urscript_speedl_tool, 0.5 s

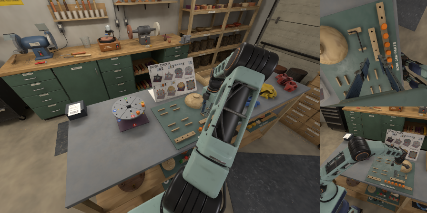R 304 616 609, 0 100 0, 47 0 -88, 34. Base. Camera 715, 0 68 73, 100 0 0

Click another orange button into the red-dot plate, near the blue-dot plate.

speedl(in_tool([0.174, 0.118, 0.039, -0.01, 0.00, 0.05]), a=5)
rq_move(192)
set_base([0.000, 0.000, 0.000])
